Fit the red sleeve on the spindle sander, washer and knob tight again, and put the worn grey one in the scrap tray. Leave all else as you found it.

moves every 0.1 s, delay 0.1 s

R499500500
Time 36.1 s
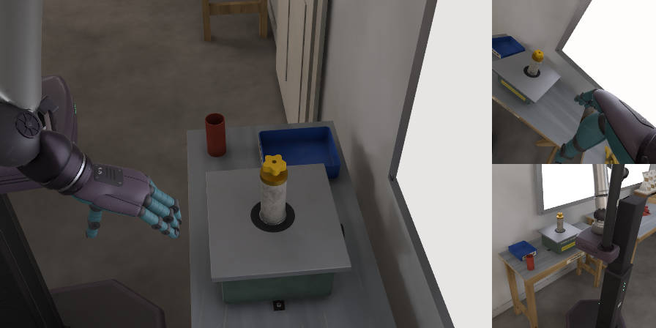C544 R456661391500600500598500519096t515488623i521606624m504606625r487607622l472604602e419572461

hold
Re503497498
Re505493497
Re508489495
R499501501e510486493
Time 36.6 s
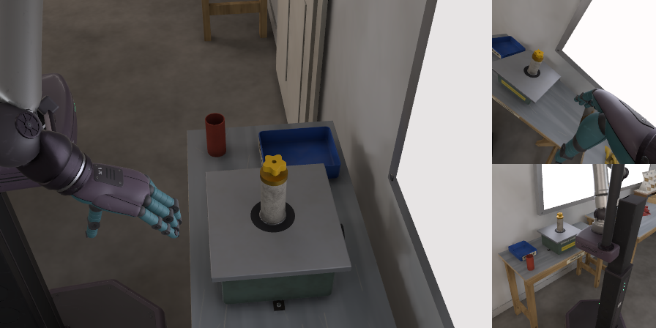C544 R455661391500600500598500519096t515488623i521606624m504606625r487607622l472604602e420571460

Re512484492
Re513483491
Re513483490
R499500500e512484490
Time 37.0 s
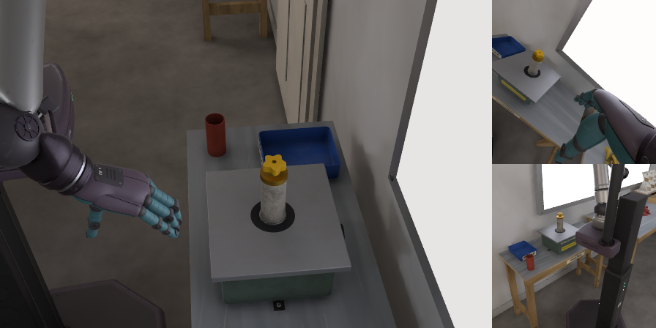C544 R456662391500600500598500519096t515488623i521606624m504606625r487607622l472604602e423566458

R499499500e511486491
Re509488493
hold
Re504494497
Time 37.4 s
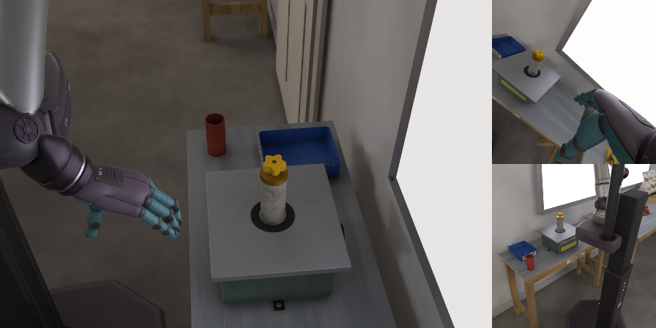C544 R455662391500600500598500519096t515488623i521606624m504606625r487607622l472604602e427561455

hold
hold
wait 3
Rr500498500
Ri501500500m501500500r500475500l501490505
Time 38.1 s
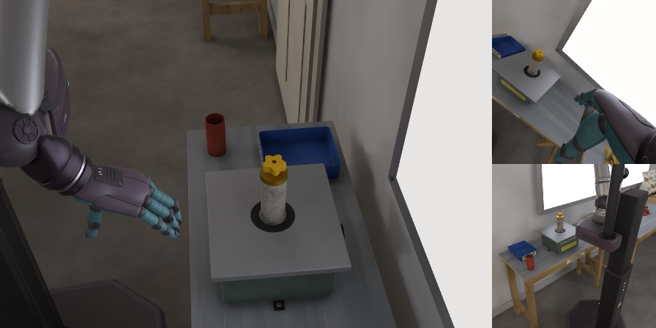C544 R455662391500600500598500519096t515488623i521606624m504606625r487607622l472604602e428560454

Ri502500500m502500500r501445484l504460505
Ri502500500r502442458l507438483
Rr502465448l506451456
Rr501489468l503479457
